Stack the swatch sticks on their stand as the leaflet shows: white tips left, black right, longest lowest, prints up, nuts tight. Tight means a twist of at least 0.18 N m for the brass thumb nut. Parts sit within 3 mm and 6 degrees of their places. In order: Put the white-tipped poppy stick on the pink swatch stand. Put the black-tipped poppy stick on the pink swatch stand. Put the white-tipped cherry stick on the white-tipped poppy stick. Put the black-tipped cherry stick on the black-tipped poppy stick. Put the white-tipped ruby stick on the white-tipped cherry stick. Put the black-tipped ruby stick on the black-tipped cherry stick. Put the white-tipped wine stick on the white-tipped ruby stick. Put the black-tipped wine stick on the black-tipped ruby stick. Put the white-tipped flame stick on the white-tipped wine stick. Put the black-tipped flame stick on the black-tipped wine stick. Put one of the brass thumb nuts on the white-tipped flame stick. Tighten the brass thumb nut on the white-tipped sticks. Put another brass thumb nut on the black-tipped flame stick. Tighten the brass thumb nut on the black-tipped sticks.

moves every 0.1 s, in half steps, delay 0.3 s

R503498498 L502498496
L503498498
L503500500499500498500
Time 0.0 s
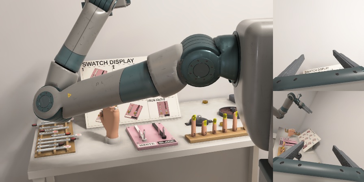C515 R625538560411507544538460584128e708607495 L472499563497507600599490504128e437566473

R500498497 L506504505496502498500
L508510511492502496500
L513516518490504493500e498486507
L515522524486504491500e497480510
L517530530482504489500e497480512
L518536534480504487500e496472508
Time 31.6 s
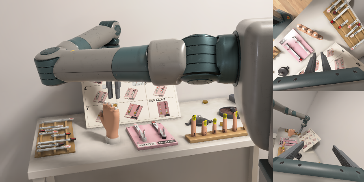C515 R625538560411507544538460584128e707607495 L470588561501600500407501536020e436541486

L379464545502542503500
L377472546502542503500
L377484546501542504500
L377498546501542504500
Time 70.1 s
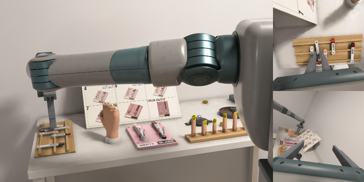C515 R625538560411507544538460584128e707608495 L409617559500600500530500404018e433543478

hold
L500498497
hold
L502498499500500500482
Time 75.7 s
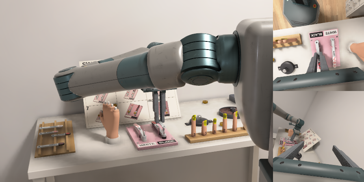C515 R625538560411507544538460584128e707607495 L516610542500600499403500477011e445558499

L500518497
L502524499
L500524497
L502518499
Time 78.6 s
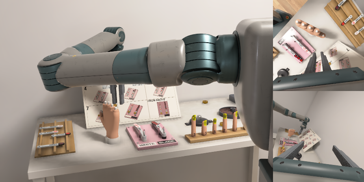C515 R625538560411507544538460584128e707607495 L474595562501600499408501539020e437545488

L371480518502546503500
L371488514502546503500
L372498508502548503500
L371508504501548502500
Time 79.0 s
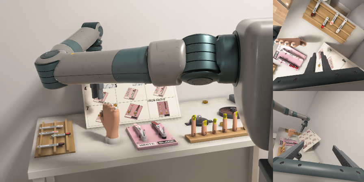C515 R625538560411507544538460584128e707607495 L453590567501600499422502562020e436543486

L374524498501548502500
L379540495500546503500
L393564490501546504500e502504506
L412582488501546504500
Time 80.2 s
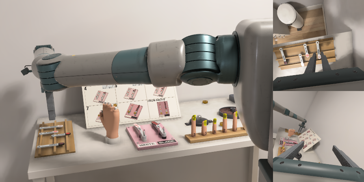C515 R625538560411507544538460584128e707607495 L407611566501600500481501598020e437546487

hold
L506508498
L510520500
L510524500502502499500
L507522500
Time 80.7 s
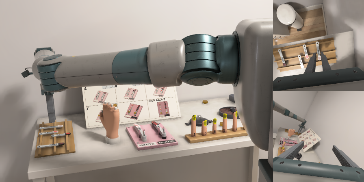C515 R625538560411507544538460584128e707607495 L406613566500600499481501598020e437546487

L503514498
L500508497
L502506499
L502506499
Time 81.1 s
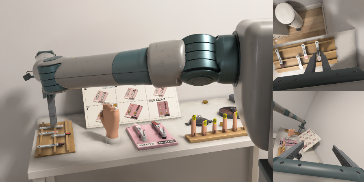C515 R625538560411507544538460584128e707607495 L408617566501600500482501598020e437547487

L502506499
L500504497
L502502496
hold
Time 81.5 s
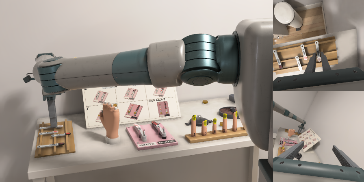C515 R625538560411507544538460584128e707607495 L408618567501600500482500598020e437548487

hold
hold
L502496499501500502480
hold
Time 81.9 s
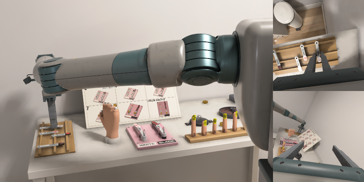C515 R625538560411507544538460584128e707607495 L408620566501600500482500598020e437548487

hold
hold
hold
L500490497
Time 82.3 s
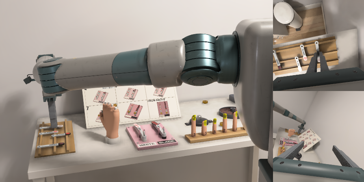C515 R625538560411507544538460584128e707607495 L408619566500600500482500598011e437548486

L500480497
L502466499
L503456498
L503456498
L502462499
L503476498
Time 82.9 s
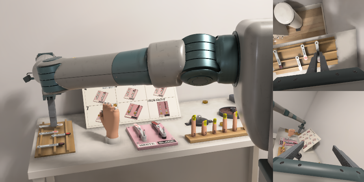C515 R625538560411507544538460584128e707607495 L407617566500600500482500598011e437547486

hold
hold
L500496497
hold
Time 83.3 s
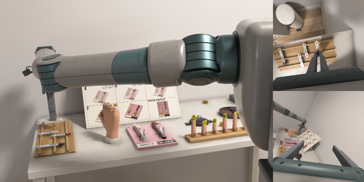C515 R625538560411507544538460584128e707607495 L408611566500600500482500598011e436546486

hold
L508476497500492500500
L515452494500482500500
L533424488500470500500
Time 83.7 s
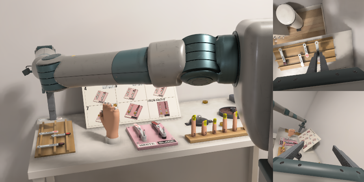C515 R625538560411507544538460584128e707607495 L407611566500600500482500598011e436546486

L552408479500462500500
L576402471499456498500
L592406467499452498500
L604416463499450498500
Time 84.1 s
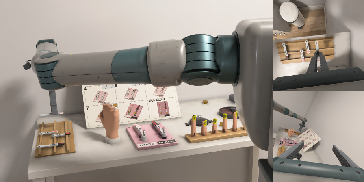C515 R625538560411507544538460584128e707607495 L411603566500600500471500596011e436544485

L611426458499450498500
L617434456499450498500
L619442456499450496500
L624450456499450496500
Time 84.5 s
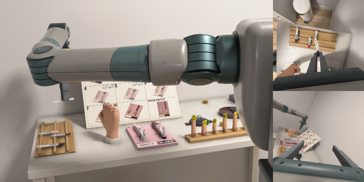C515 R625538560411507544538460584128e707608495 L426588561499600501446499584011e433539478

L625456454499450496500
L629466452499450498500
L631474452499450498500
L631488452499452498500
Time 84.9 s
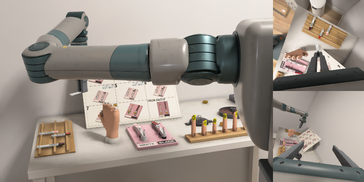C515 R625538560410507544538460584128e707607495 L445579554500600501424499565011e432536473

L633500454499452496500
L630518454498450497500e506512528
L625536454498450497500
L615558457499450498500
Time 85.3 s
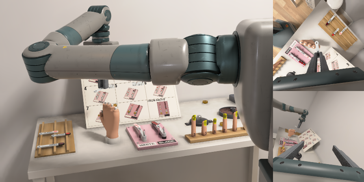C515 R625538560411507544538460584128e707607495 L467575547499600501409498541011e432535474

L603580464500450497500
L583600471500450497500
L565612477499452496500
L544608482499456498500
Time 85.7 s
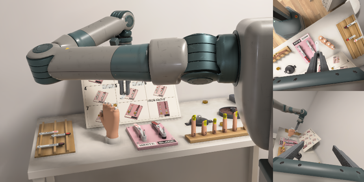C515 R625538560411507544538460584128e707607495 L487582540498600501401498513011e433537478

L528596487499464498500
L514574492502476499500
L506552495
L503528498502494499500
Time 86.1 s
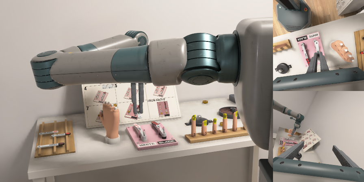C515 R625538560411507544538460584128e707607495 L497600537499600500401499486011e434542481

hold
hold
hold
hold
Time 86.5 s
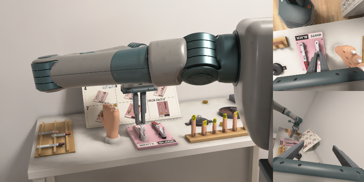C515 R625538560411507544538460584128e707607495 L498609537500600500403500477011e434545480

L502500499
L502504499
L502508499
L502512499
L502514499
L502516499
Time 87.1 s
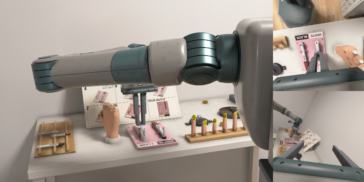C515 R625538560411507544538460584128e707607495 L498610537500600500403500477011e434545480

L502516499
L502516499
L502514499
L502510499
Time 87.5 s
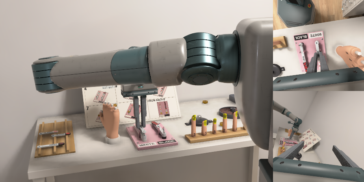C515 R625538560411507544538460584128e707607495 L498612537500600500403500477011e435546480

hold
hold
hold
L500500497500500500510
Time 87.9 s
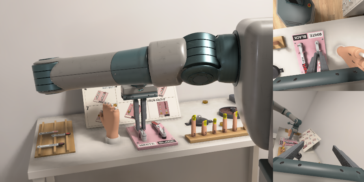C515 R625538560411507544538460584128e707607495 L498615537500600500403500477011e435547480

L500500497500500500509
hold
hold
L502494499
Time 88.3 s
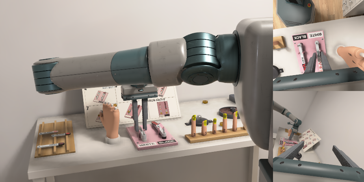C515 R625538560411507544538460584128e707607495 L498615537500600500403500477021e435547480

L500478503501502502500
L493460510501508502500
L475454533500520500500
L453458557500534500500
L434468572500542500500
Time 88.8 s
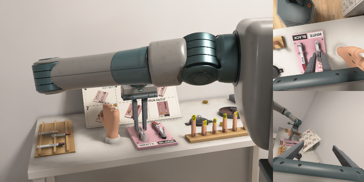C515 R625538560411507544538460584128e707607495 L498615537500600500403500478020e435547480

L420474577500548500500
L412480573500548500500
L406482567501550502500
L398484558501550502500
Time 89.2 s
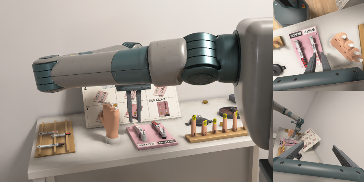C515 R625538560411507544538460584128e707607495 L491608545500600500400500494020e435545481

L394486549502550503500
L388488533501548502500
L384490519501548502500
L383492500501550502500
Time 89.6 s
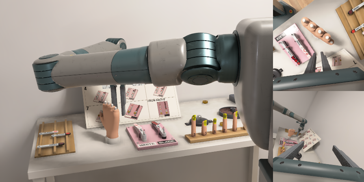C515 R625538560411507544538460584128e707607495 L475605557501600500402501522020e435545482

L385496483502550503500
L388498463502550503500
L394500447501550502500
L402502431501550502500
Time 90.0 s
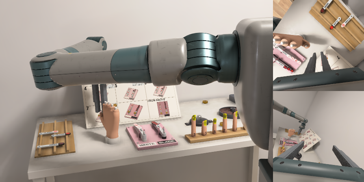C515 R625538560411507544538460584128e707607495 L456604561501600499413501549020e434542479

L413504420501550502500e484442422
L423506410501548502500e488442417
L432508401500548500500
L441512397500548500500
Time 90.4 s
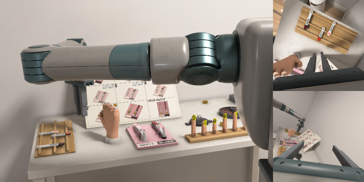C515 R625538560411507544538460584128e707607495 L438604553501600500431501572020e431535468

L449518394500548500500
L460520403500544500500
L471522417500538500500
L482522439500524500500
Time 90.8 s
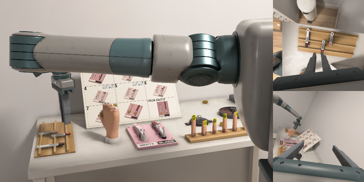C515 R625538560411507544538460584128e707608496 L426606538500600500454500589020e430524454

L491522457500514500500
hold
L499506488
hold
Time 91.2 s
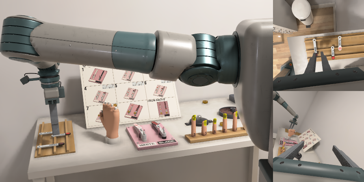C515 R625538560411507544538460584128e707608496 L420610523500600500475500597020e431516443

hold
hold
L500510497
L496524495
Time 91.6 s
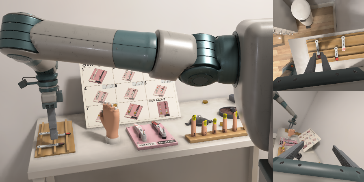C515 R625538560411507544538460584128e707608496 L420612521501600500477500597020e431515442

L496530495
L498528497
L500522497
L500516497
hold
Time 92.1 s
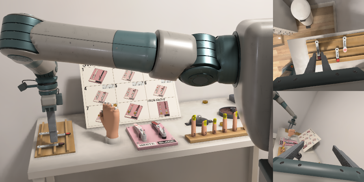C515 R625538560411507544538460584128e707608496 L419616520501600500477500597020e431516442

L502504499
hold
hold
hold
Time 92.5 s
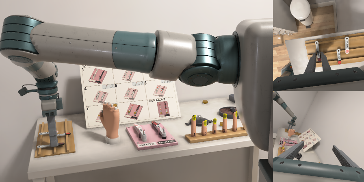C515 R625538560411507544538460584128e707608496 L419619520501600500477500597020e431516444

L500498497500500500480
hold
hold
hold
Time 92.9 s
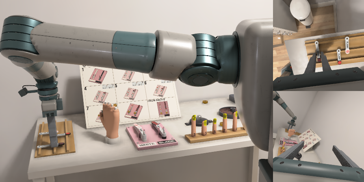C515 R625538560411507544538460584128e707608496 L419620520501600500477500597020e431517444

L502494499
L502486499
L502472499
L503460498
L503454498
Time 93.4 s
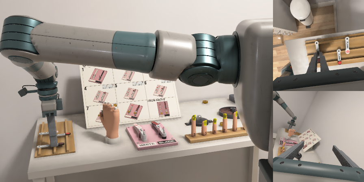C515 R625538560411507544538460584128e707608496 L419619520501600500477500597011e431517444

L500458497e500500490
L502470499
hold
hold
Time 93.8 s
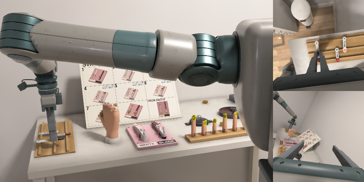C515 R625538560411507544538460584128e707608496 L419613520500600500477500597011e431515442

hold
L503472498500492500500
L507446500500484500500
L521412502500472500500
L536390505500462500500
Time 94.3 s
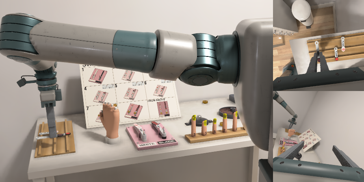C515 R625538560411507544538460584128e707607495 L419611520501600500477500597011e431515441

L559382509500456500500
L577384513500454500500
L596398516500452500500
L611410519499452498500
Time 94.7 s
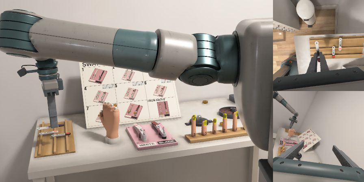C515 R625538560411507544538460584128e707607495 L422599521500600500464500593011e432512438

L624428523500452497500
L632442524500452497500
L638460525500452497500e490544567
L641472525499452498500
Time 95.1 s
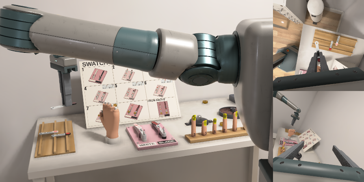C515 R625538560411507544538460584128e707607495 L436582524500600500440499580011e432510439

L643486526499452498500
L643498526499452498500
L643512526500452497500
L642524524500452497500e530634655
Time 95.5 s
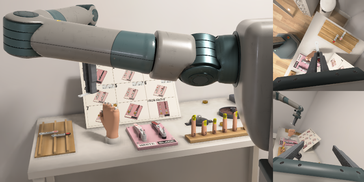C515 R625538560411507544538460584128e707608496 L458574529500600501420499560011e431515449

L639534526502452499500e540612647
L636544526500452500500e546576635
L629558524500452500500e547544617
L623572521500452500500e548534601
